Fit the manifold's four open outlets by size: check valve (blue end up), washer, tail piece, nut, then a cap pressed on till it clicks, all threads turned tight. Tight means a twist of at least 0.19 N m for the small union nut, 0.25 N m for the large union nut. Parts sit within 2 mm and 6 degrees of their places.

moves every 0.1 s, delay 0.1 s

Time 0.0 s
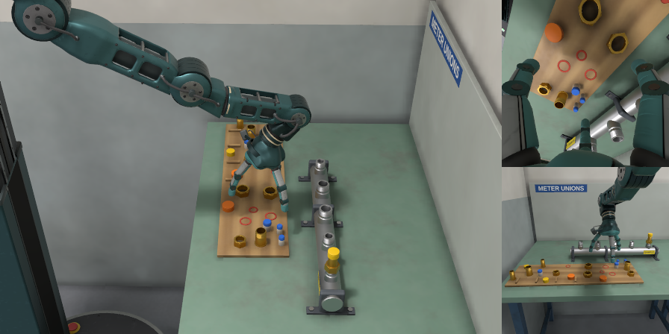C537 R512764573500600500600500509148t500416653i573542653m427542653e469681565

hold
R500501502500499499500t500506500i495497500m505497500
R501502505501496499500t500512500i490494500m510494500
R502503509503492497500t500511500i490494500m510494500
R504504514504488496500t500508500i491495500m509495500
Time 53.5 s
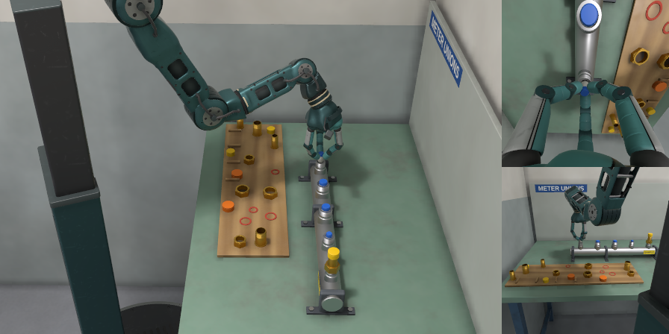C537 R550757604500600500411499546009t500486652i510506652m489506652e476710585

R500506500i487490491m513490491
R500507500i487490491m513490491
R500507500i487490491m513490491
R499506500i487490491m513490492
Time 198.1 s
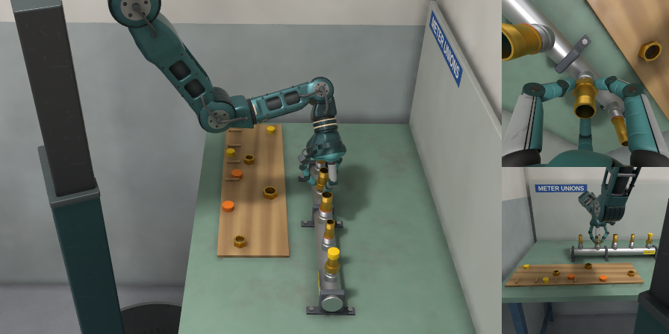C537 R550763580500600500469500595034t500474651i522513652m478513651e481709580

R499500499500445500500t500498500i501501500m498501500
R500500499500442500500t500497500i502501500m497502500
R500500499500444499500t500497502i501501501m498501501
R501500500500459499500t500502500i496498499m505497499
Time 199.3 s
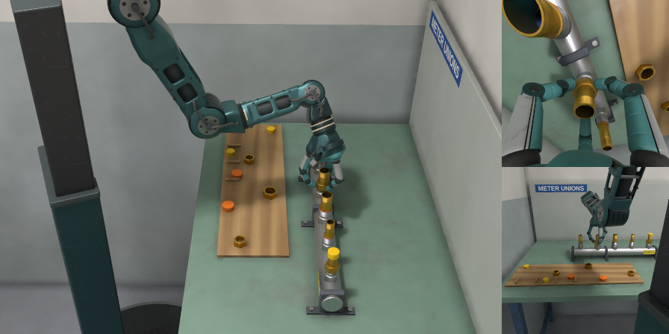C537 R550763579500600500441500581034t500474651i521512651m478513651e477710578

R501500500500481501500t500500499i499500500m500500499
R500500500500455501500t500499500i500500499m499500500
R500500499500445500500t500498500i501500500m498501500
R500500500500442499500t500497500i502501500m498501500
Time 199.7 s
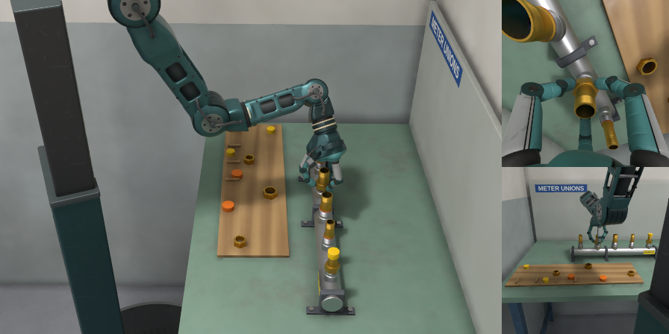C537 R550763580499600500441499581036t500473650i523513651m477513651e476711578

R500499500501445499500t500499502i500500502m500500502
R500500499500459499500t500501502i502501501m502499501
R501500499500476499500t500497501
R500501500500490500500t500499500i499499500m501500500
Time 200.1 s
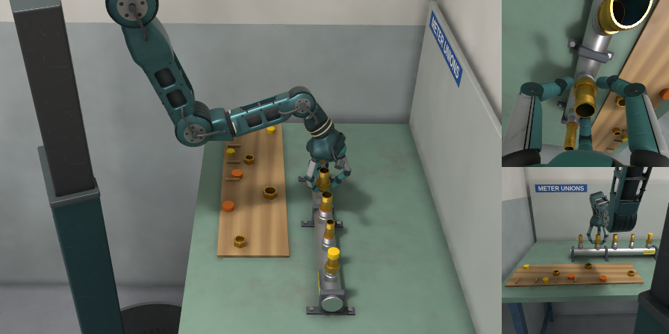C537 R550763580500600500403500525041t500470652i525514653m476514652e468714573

R500500500500497500500t500504499i494496498m505497498
Rt500509497i489494496m510494496
Rt500511497i487493495m512493495
R501499499500502500500t500510497i486492494m514492494
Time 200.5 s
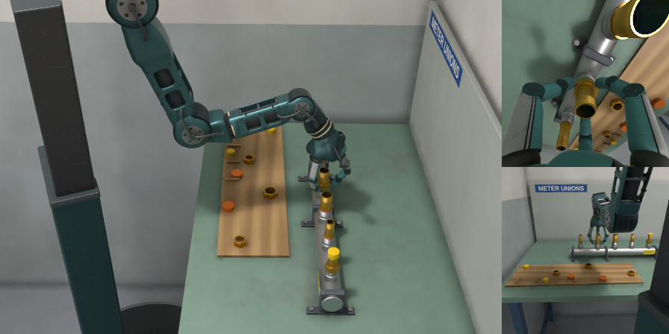C537 R550763580500600500401500511035t500473651i523513652m478513652e468715573

R501499500500514500500t500514494i479488489m520488489
R500499500500527500500t500515493m522488488
R500499500500534500500i479488488
R500499500500535500500
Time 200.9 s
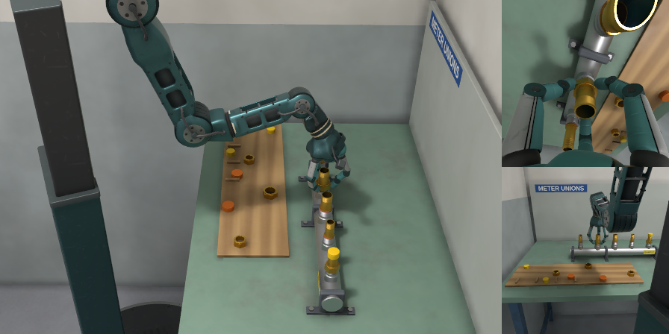C537 R550763580500600500404500528033t500475651i522513652m478512652e469714574

R500499500500527500500
R500499500500519500500
R500500500500492500500
hold
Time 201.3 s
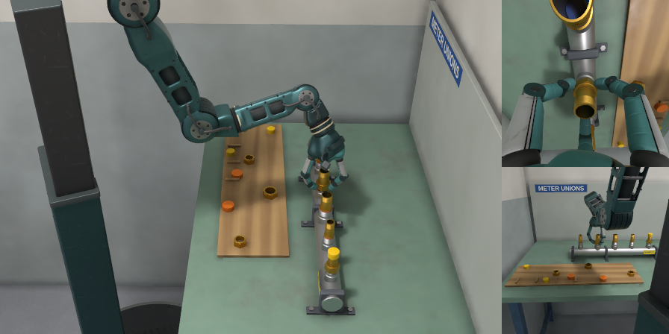C537 R550763580500600500420500560034t500474651i522513652m478512652e472713576

hold
hold
hold
Rt500508497i489494495m511494495
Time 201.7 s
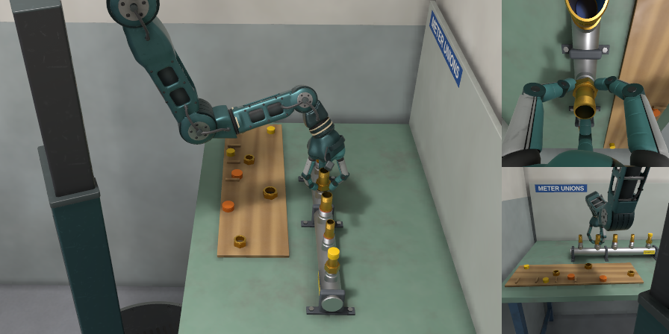C537 R550763580500600500414500550033t500475651i521512651m479512651e471713575

Rt500499500i499500500m500500501
Ri501500500m499500500
Rt500499500i501501500m499501500
R500500500t500498500i501501500m499501500
Rt500498500i502501500m498501500
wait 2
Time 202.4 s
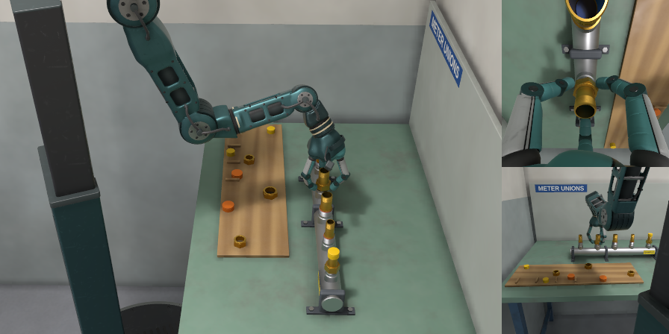C537 R550763580500600500414500551040t500471651i525514652m476514652e471713575

Rt500499500i502501500m498501500
Rt500498501m497502500
Rt500498501i502501500
Rt500498501
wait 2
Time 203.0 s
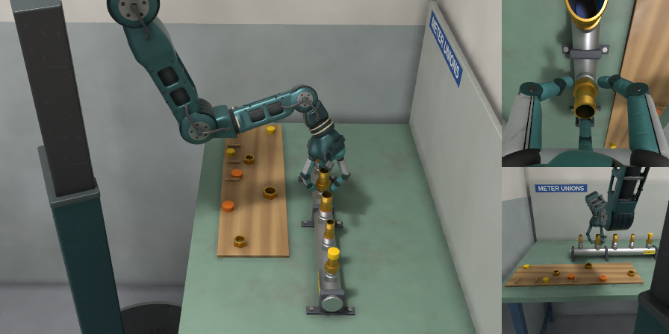C537 R550763580500600500414500551047t500468652i527516652m472516652e471713575

R500494500
R500486500i501500501
R500475500
R500466500
R499456501500499500500
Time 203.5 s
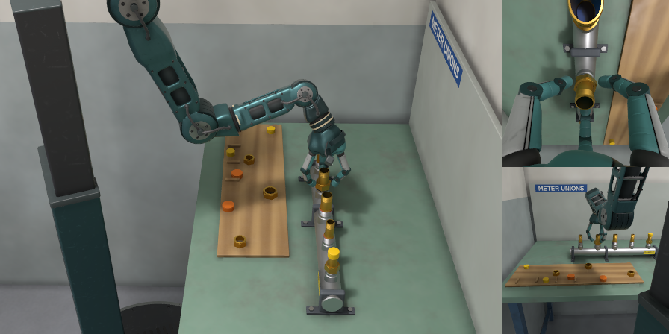C537 R550759580500600500414500551047t500468653i528516652m472516652e471713575

R496452505500497501500t500503500i497498500m502499500
R488457515500495501500t500503499i496498498m503498499
R479467525500494501500t500509497i488493495m511494496
R471484533500493500500t500501500i498499500m501500500
